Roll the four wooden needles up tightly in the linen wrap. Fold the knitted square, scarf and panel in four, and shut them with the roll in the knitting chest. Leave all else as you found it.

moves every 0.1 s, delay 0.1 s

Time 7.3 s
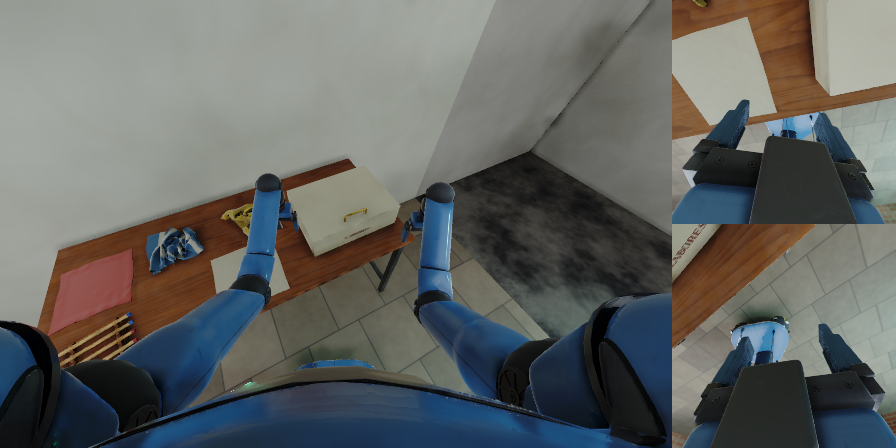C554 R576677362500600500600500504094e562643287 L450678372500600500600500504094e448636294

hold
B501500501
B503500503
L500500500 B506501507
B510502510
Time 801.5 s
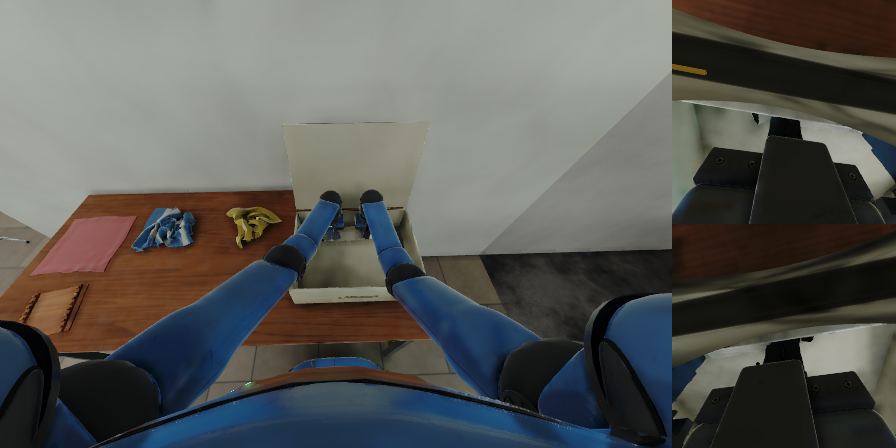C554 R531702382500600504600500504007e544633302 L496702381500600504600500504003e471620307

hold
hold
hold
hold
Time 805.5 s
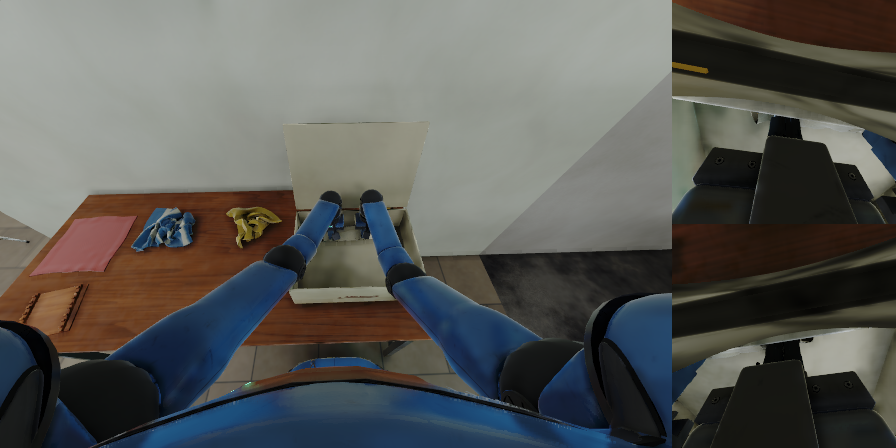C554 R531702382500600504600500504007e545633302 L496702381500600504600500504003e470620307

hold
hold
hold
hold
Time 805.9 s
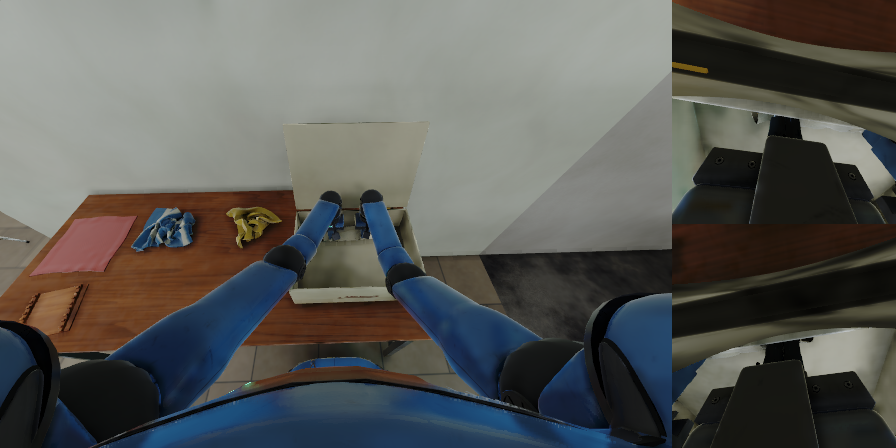C554 R531702382500600504600500504007e544633302 L496702381500600504600500504003e470620307

hold
hold
hold
hold
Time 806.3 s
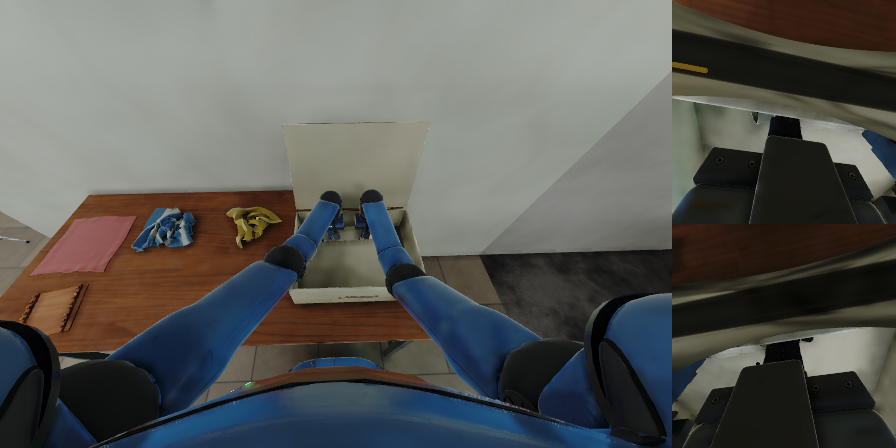C554 R531702382500600504600500504007e545633302 L496702381500600504600500504003e470620307

hold
hold
hold
hold
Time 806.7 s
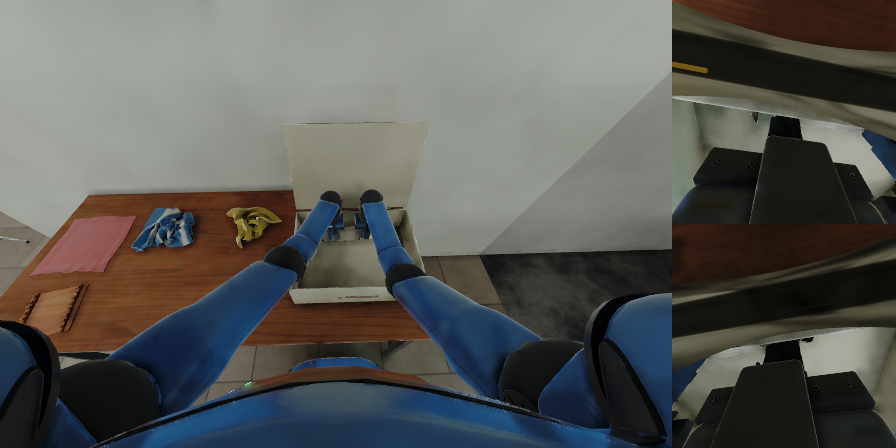C554 R531702382500600504600500504007e545633302 L496702381500600504600500504003e470620307

hold
hold
hold
hold
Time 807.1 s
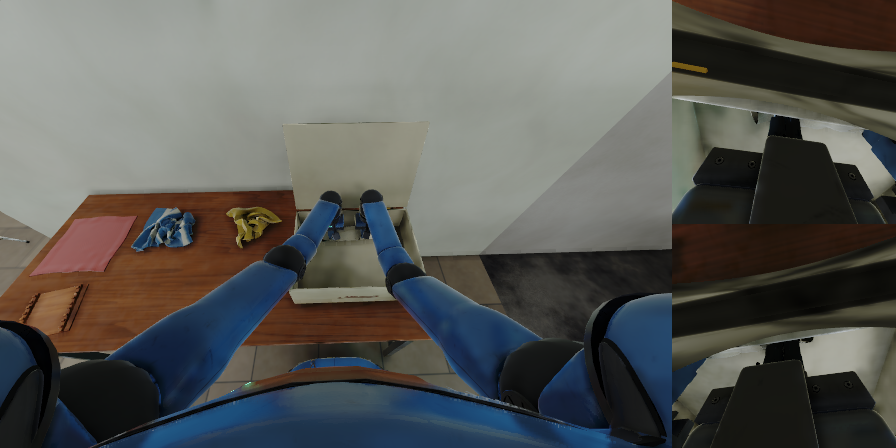C554 R531702382500600504600500504007e544633302 L496702381500600504600500504003e470620307

hold
hold
hold
hold
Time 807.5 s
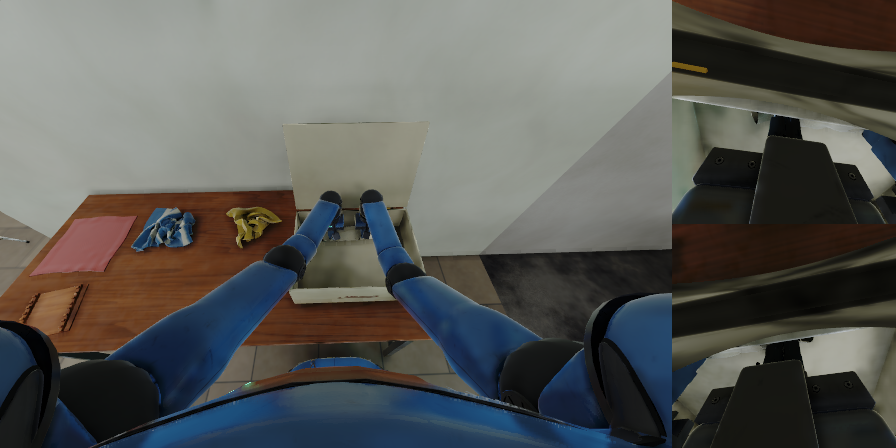C554 R531702382500600504600500504007e544633302 L496702381500600504600500504003e470620307

hold
hold
hold
hold
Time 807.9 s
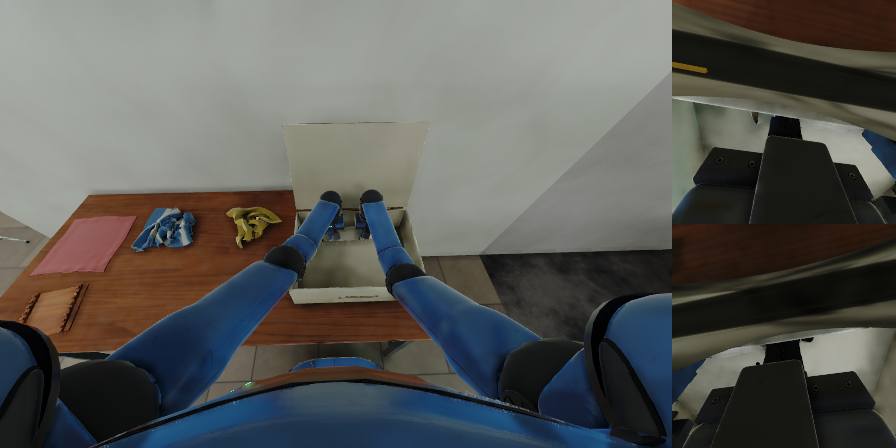C554 R531702382500600504600500504007e544633302 L496702381500600504600499504003e470620307

hold
hold
hold
hold
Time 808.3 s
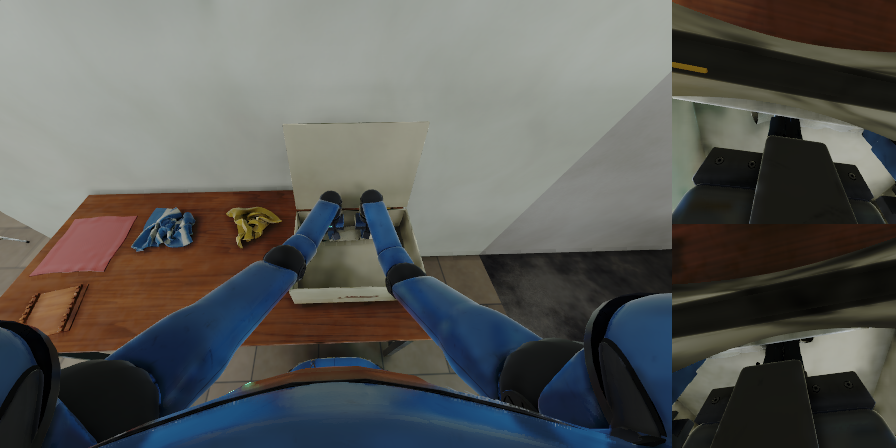C554 R531702382500600504600500504007e544633302 L496702381500600504600499504003e470620307

hold
hold
hold
hold
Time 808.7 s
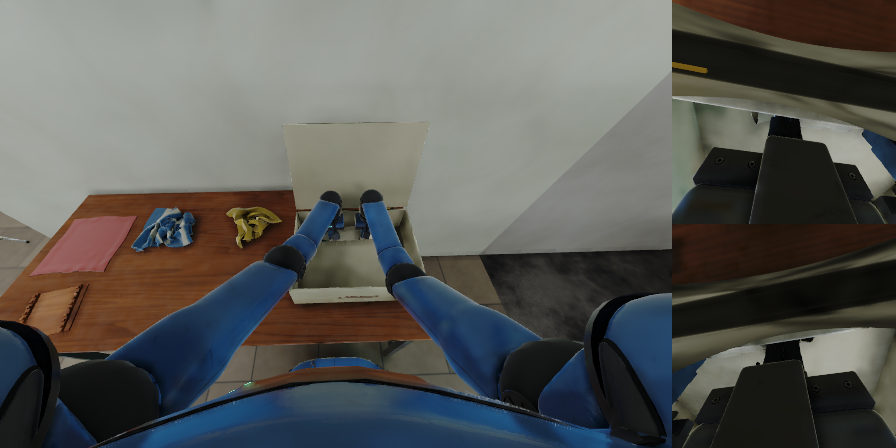C554 R531702382500600504600500504007e544633302 L496702381500600504600499504003e470620307

hold
hold
hold
hold
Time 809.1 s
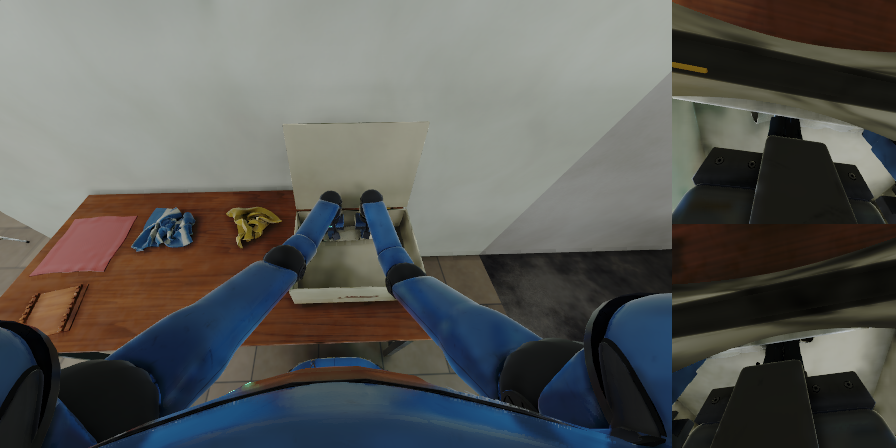C554 R531702382500600504600500504007e544633302 L496702381500600504600499504003e470620307

hold
hold
hold
hold
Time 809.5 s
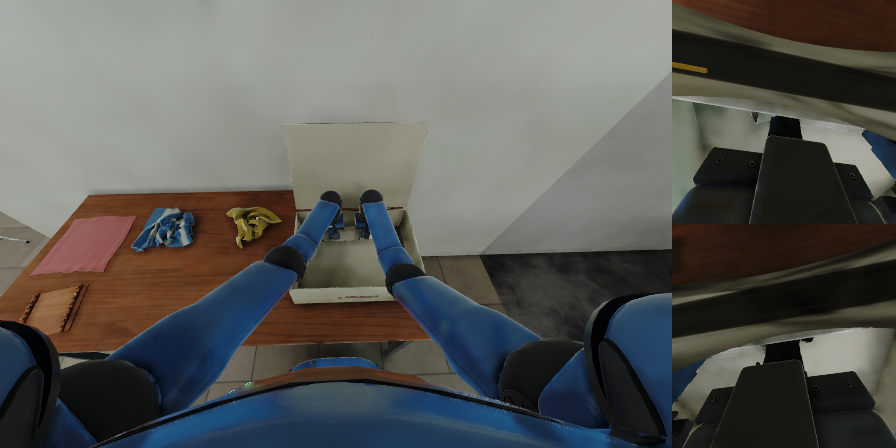C554 R531702382500600504600500504007e544633302 L496702381500600504600499504003e470620307

hold
hold
hold
R500502498 L501501498499500500500
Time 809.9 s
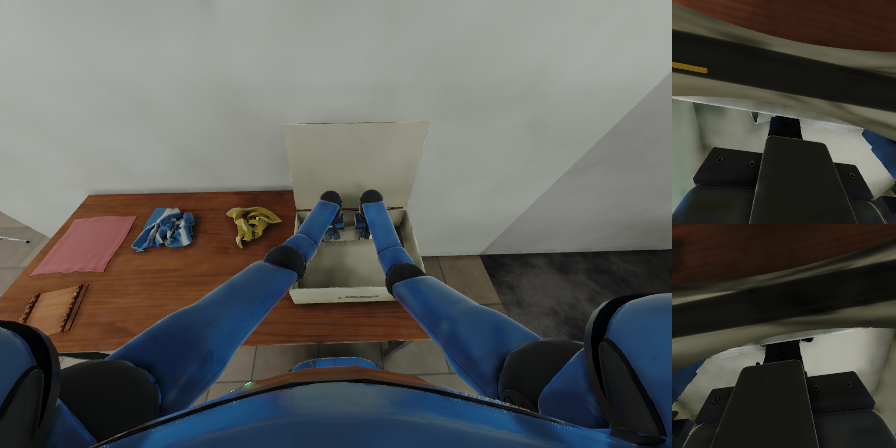C554 R531702382500600504600500504007e544633302 L496702381500600504600499504003e470620307

R500500497498500500500 L501499497
R500498495 L500497495498500500500
R500496493498500500495 L500496493
R500496490 L500496491499500500500
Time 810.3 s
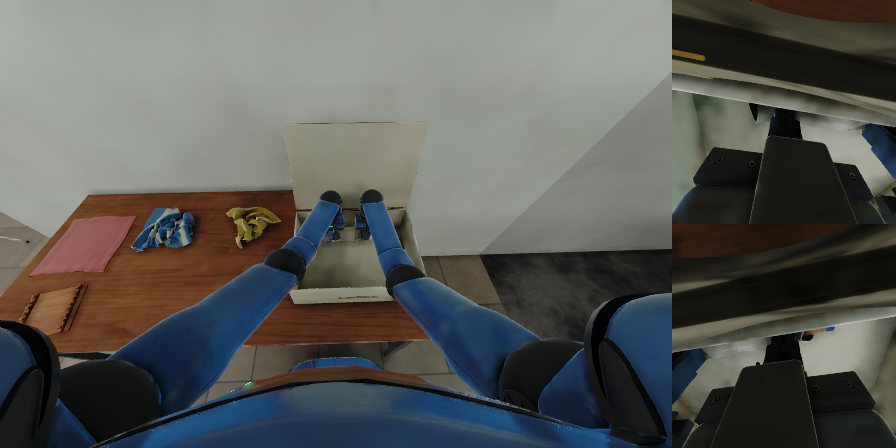C554 R531701379500600502600500503006e545634300 L496701378500600502600500504003e470623304

R500497488 L501497488
R500499487 L501498488
R500499488 L500500488
R500500488499500500500 L500500488499500500500
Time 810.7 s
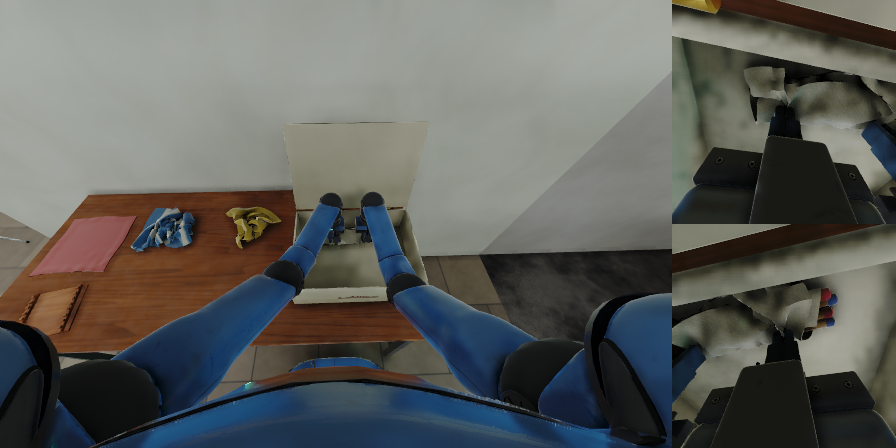C554 R531700375500600502600500504004e545637296 L496700374500600502600500504003e469627300

R500501489 L501500488
R501500489 L501500487
R501500488 L500500487
R500500487 L500500488
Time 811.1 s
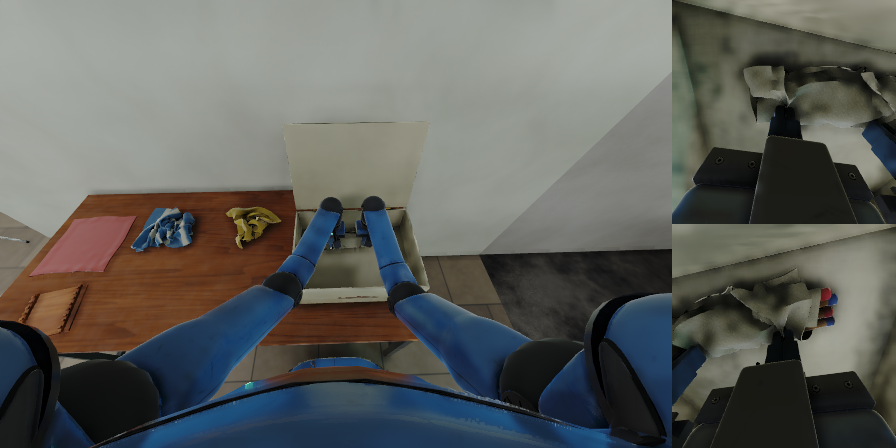C554 R531700370500600501600500504004e546640291 L497700368500600501600500504003e468632294

R500500488499500500500 L500500488499500500500
R501500488 L500499488
R500500488 L501500488
R500501488 L501501488
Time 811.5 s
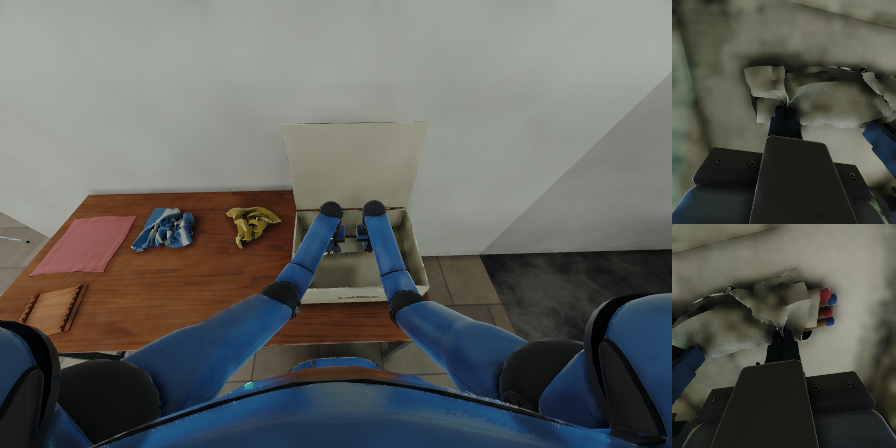C554 R531700364500600500600500504004e546644285 L497700363500600500600500504003e467637289

R500501488 L501501488
R501501489 L500501489
R500502491 L500502490
R500502493 L500501493
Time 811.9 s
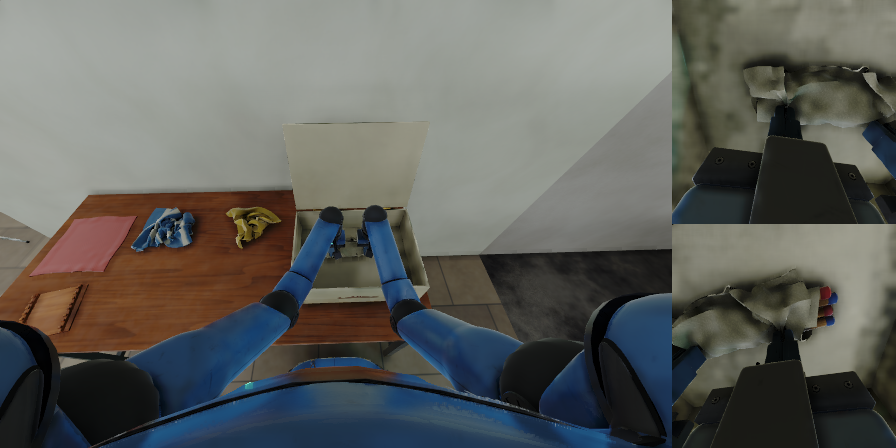C554 R531701360500600500600500503004e547646281 L497701358500600500600500504003e466640284

R500502494 L500501495
hold
hold
L500500500
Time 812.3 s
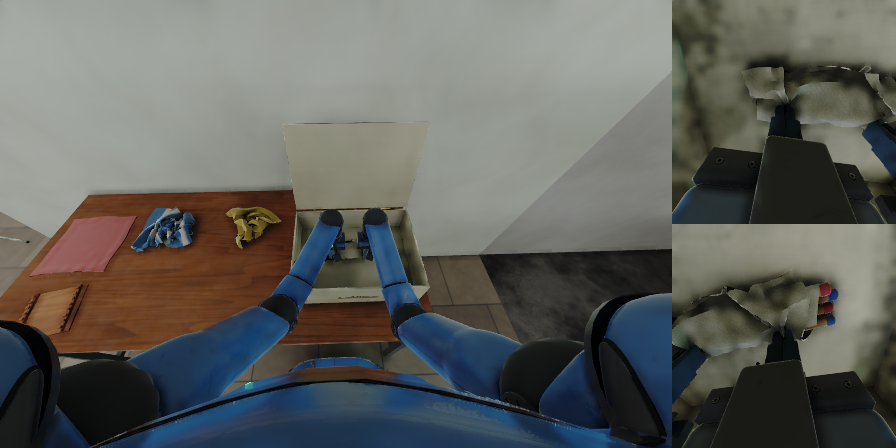C554 R532701358500600500600500503004e547647280 L497701357500600500600500504003e465641283

hold
hold
hold
hold
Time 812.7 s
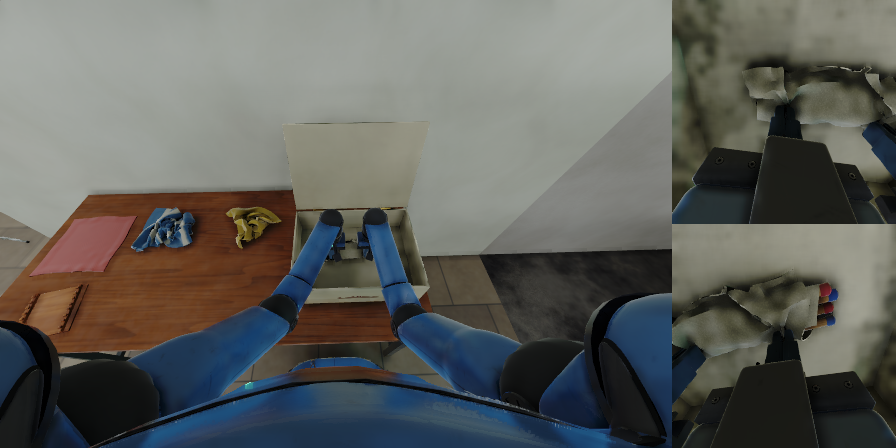C554 R532701358500600500600500503004e547647280 L497701357500600500600500504003e465641283

L500501500
L500502500
L500502500
L500502500
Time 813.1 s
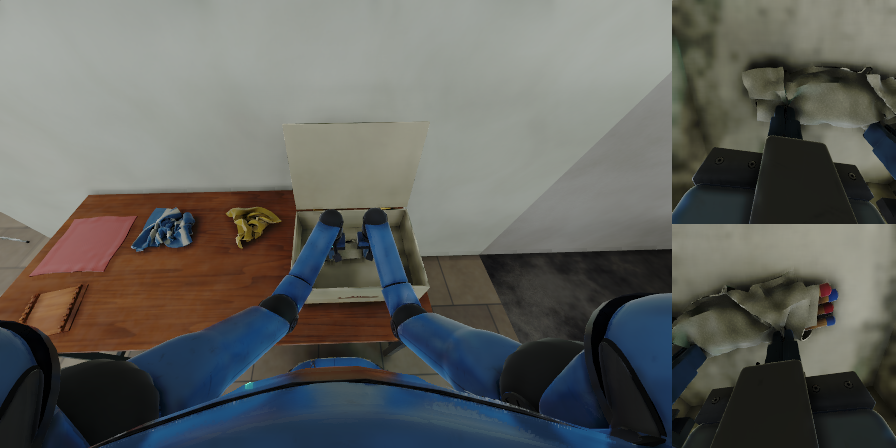C554 R532701358500600500600500503004e547647280 L497702357500600500600500504003e465641283

L500502499
L500503499
hold
R500501500500500500510 L500501499499500500510
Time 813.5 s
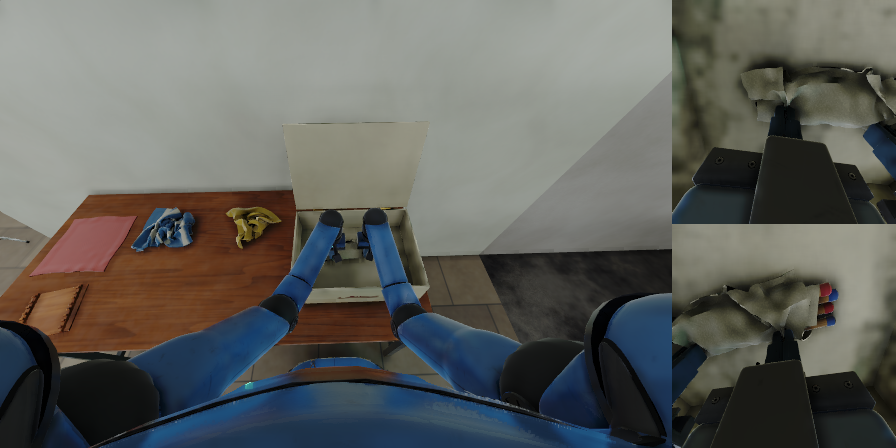C554 R532701358500600500600500503004e547647280 L497702357500600500600500504003e465641284

R500501500500500500506 L500499499499500500505
L500499500
L500500500
L500501500
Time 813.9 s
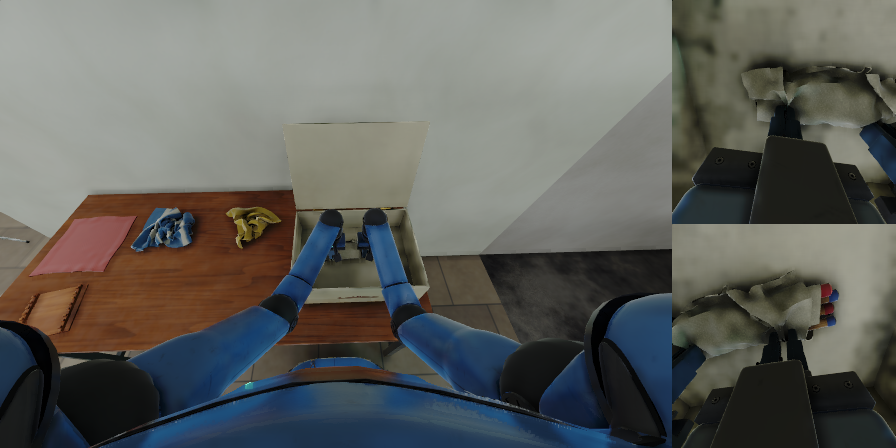C554 R532701358500600500600500503010e547647279 L497702357500600500600500504006e465641283

hold
hold
hold
L500501500
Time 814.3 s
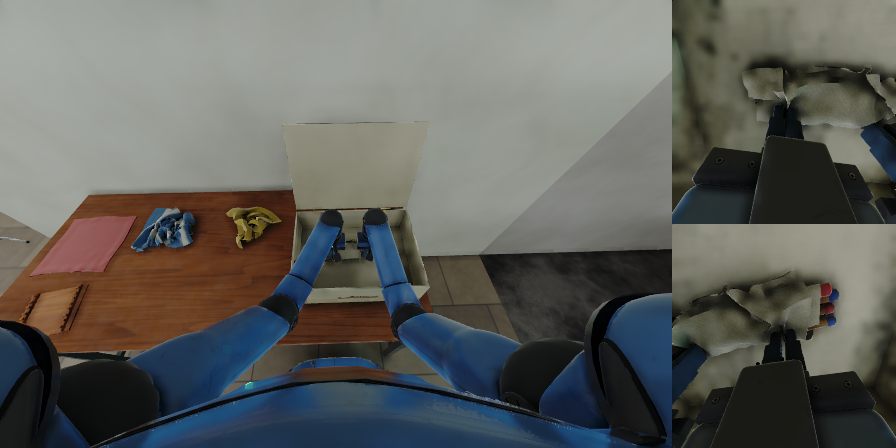C554 R532701358500600500600500503010e547647280 L497702357500600500600500504006e465641284

hold
hold
hold
hold
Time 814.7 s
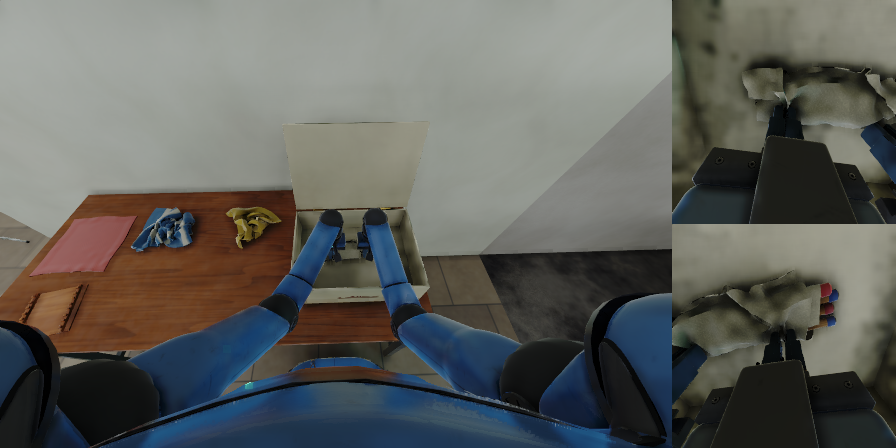C554 R532701358500600500600500503010e547647280 L497702357500600500600500504006e465641284

hold
hold
hold
hold
hold
